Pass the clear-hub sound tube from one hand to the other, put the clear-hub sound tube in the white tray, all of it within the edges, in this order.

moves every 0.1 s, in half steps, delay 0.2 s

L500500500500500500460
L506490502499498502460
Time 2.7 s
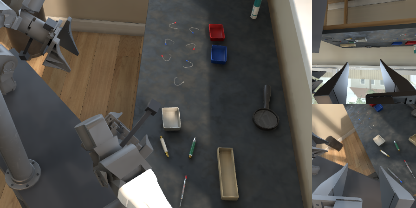C552 R496696380502570571570550449075 L448715454587547484515506599075

L516474502496496507460
L535452508492492512469
L553436513489486518500
L570426516485482523500
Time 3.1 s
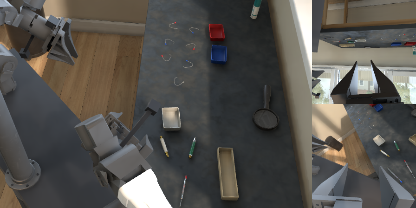C552 R496696380502570571570550449075 L450712454585550485513508599021

L585420516484478529500
L595430518484474535500
L601444524485468539500
L606472530487464540500
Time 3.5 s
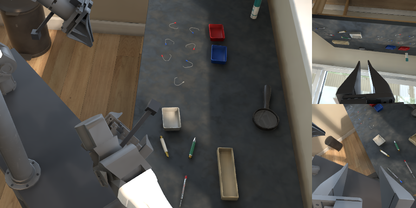C552 R496696380502570571570550449075 L466696458578561491498518598018

L616500532491460541500
L619532529496460538500
L618556525502460536500
L606576521506464531500
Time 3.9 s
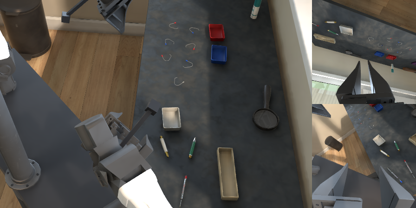C552 R496696380502570571570550449075 L489691464561579504468520593018

L597588519509466526500
L588598519511470520500
L583604521510476515500
L575608521507484510500
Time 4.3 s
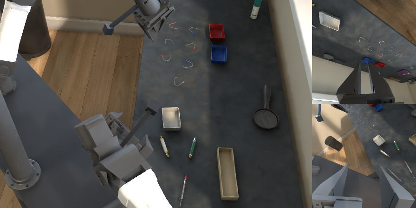C552 R496696380502570571570550449075 L510705469544587521444508582018

L568614517504492507500
L559610512503496505500
L553606511
L543590508
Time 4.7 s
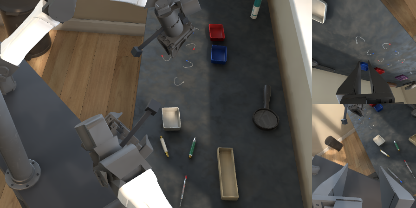C552 R496696380502570571570550449075 L526726472537588530436501577018

L534570505
L522544504
hold
L502510499
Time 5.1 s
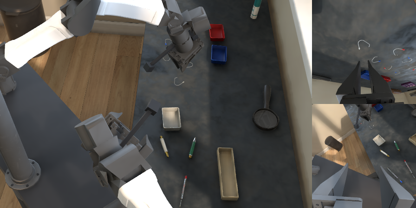C552 R496696380502570571570550449075 L534742474536588530435500576018

hold
hold
L501520496502498499500
L505540495503496497500
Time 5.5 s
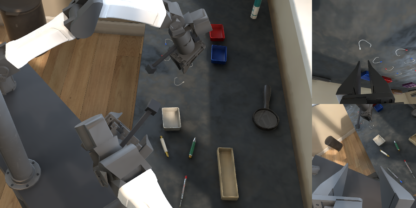C552 R496696380502570571570550449075 L535743474536588530435501576018

L504552495504494495500
L506546493504494493500
L504536495504496493500
L504528495503498497500
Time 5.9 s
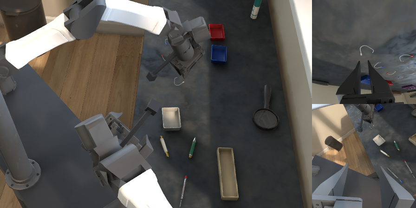C552 R496696380502570571570550449075 L535750474538586533433501574018

L501520496
L503514497
L502514499
hold
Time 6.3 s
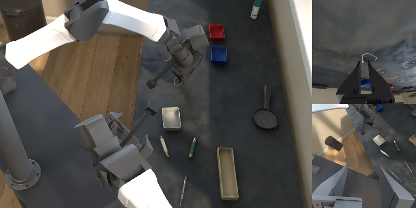C552 R496696380502570571570550449075 L536754473540585535432501574018

L499516498
hold
hold
L501516498500500500482
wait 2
L497518497
L495514496497498503500
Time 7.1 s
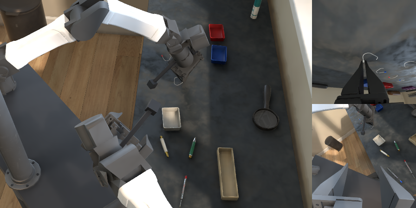C552 R496696380502570571570550449075 L537754473540584535432502574003

L495500495493494504500
L495482488485490502500
L496470486475480501500
L491470487466470501500
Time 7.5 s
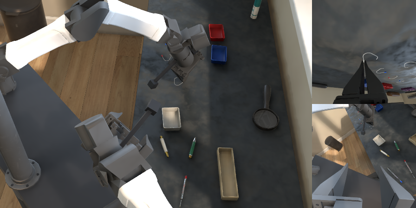C552 R496696380502570571570550449075 L536753473539586534430503572003

L490466485460462501500
R501502502500502500460 L489468480458458503500
R506514514498508499460 L486476475457454507500
R513526529496518499460 L482484474458454509500
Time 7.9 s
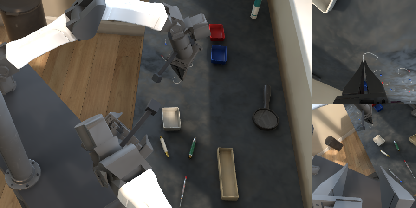C552 R496696380502570571570550449074 L534747469533592520417518553003

R521538552492528498476 L479490471459454513500
R522544570493534496500 L478490469459452513500
R521544589493540496500 L480490469460450516500
R518544599491540495500 L480490469462452516500
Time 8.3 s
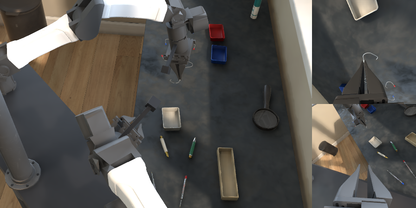C552 R500701387513572568562548438019 L531743464523597502404523519003

R518542605491538495500 L481484470464452517500
R519544609491536495500 L483480470465452519500
R524542608493536496500 L484474475470456519500
R531544604493536494500 L488472478475460516500
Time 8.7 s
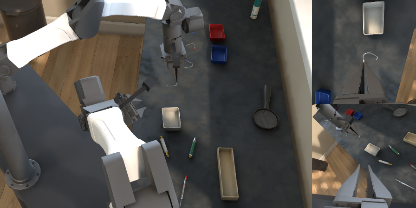C552 R503709407533574559544544422019 L528741458514597483402511481003

R534548601491534493500 L490474483480468513500
R533552598491532493500 L491478487485478510500
R533548588493530494500 L496486493492488506500
R533546576495528495500
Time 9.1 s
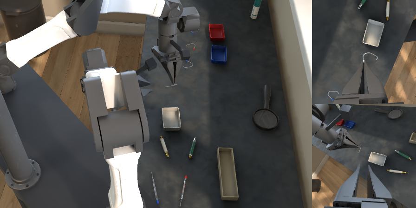C552 R509717429548574547525540412019 L525737454509595470410495457003

R529540554495522495500
R521532537495516496500 L501492502
R512520518497510497500
hold
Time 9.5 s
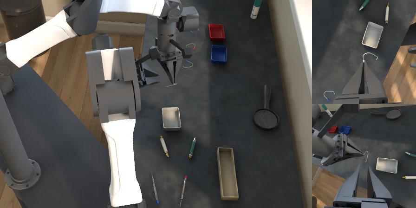C552 R514724443558573537511538408019 L524736453508594468411492455003

hold
R506504500
R513514499499502504500
R523524500500504508500
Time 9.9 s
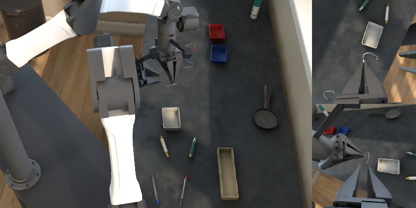C552 R515726444559573535509537408019 L524736453508594468411492455003

R529534500503504511500
R529540500503504513500
R525540501501504513500
R522536504501504511500
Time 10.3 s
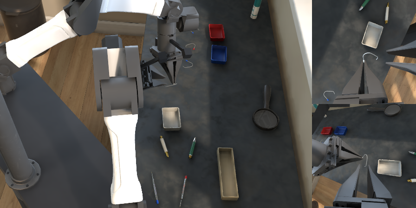C552 R519730445556575535505539408019 L524736453508594468411492455003

R518528503
R512520501
R506514502
hold
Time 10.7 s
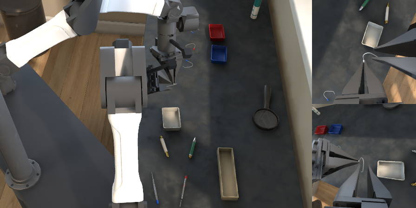C552 R523736445552578535500540409019 L524736453508594468411492455003

hold
hold
R502504501500500500481
hold
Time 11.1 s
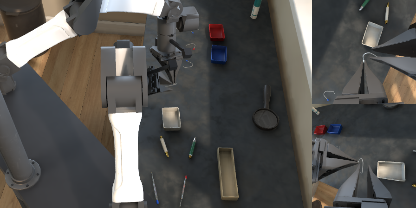C552 R524736445552578535500540409019 L524736453508594468411492455003

hold
hold
L502492501499500498515
hold
hold
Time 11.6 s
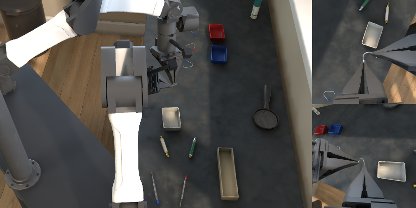C552 R524736446552578535500541409000 L524736453508594468411492455003

hold
L499492502501498498500
L499482512507498496500
R501506496498500501500 L494472529514496494500
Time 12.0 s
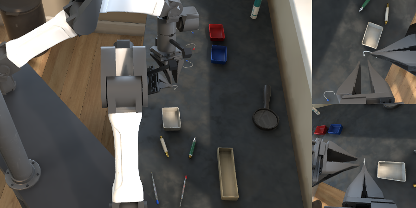C552 R524736446552578535500541409000 L525736453508594468411492455018

R502504486495500509500 L479464559522494489500
R503502474491500516500 L464460585527492487500
R503500461489502526500 L449462602527494487500
R502498457488504536500 L442468602524494488500
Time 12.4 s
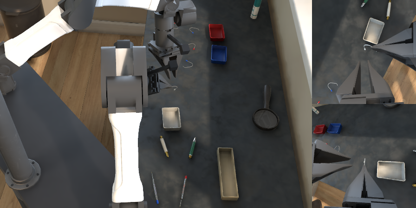C552 R524737445550579534500540408000 L523732458512596476412499452018

R502502457488506544500 L435478598519496491500
R501508459487508548500 L432482595517496492500
R502516463487508546500 L433482598514498494500
R502518471491508541500 L436482594514498494500
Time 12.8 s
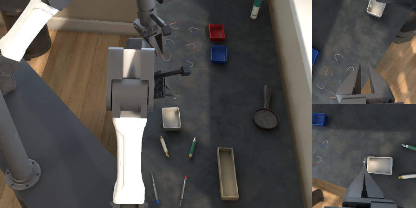C552 R524738437531591526489530405000 L512726479520598492415514449018

R502516484495506534500 L447486577512498495500
R500510494497506524500 L458490555509498496500
R500508500500504515500 L476492533
L490494514
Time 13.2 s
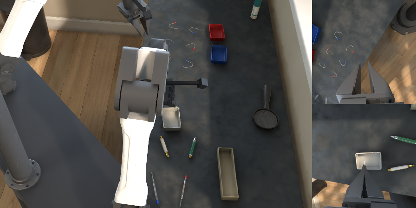C552 R524742430505598517478518404000 L500724497524597501416521450018

hold
hold
R495518505504490499500
R491532510509478496500
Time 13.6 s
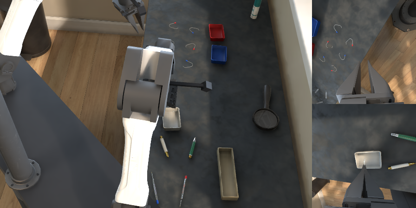C552 R524742430499598518475517405000 L497723501525597503417523450018

R489540509514466494500
R485538510518460495500
R485530508520460495500
R488518505518466495500
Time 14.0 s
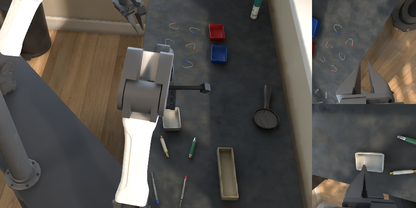C552 R523747432499597523488523403000 L497723501525597503417523449018

R495508496511480497500
R499504487507492498500
R503506480
R504510478
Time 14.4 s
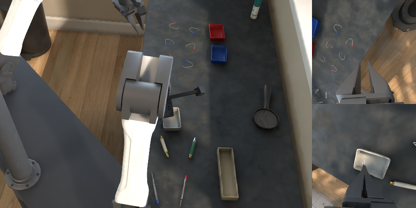C552 R521752432495594532510533406000 L497723501525597503417523449018

R505512481
R504512485
R503514482498500501500
R503514482
